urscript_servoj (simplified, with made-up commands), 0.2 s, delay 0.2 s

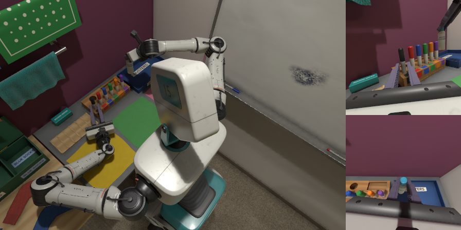R joints 118 56 -104 110 -112 73 -114, 596 -287 955, 70 -10 -71, -14 -99 0, 23. L joints 83 32 -123 114 -40 -64 -56, 563 10 828, 87 -50 0, -50 -87 -1, 26. Torso joints 206. Base. Camera -84 300 1799, 27 -46 -85, -78 -62 8
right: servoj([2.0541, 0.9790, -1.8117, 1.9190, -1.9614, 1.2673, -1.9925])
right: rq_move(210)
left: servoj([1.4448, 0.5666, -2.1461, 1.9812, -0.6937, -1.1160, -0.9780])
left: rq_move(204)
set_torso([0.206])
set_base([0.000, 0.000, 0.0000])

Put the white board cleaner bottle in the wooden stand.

right: servoj([2.0536, 0.9799, -1.8120, 1.9205, -1.9630, 1.2669, -1.9913])
right: rq_move(255)
left: servoj([1.5381, 0.6542, -2.1516, 2.1557, -0.6274, -1.1429, -1.0479])
left: rq_move(205)
set_base([0.000, 0.000, 0.0001])
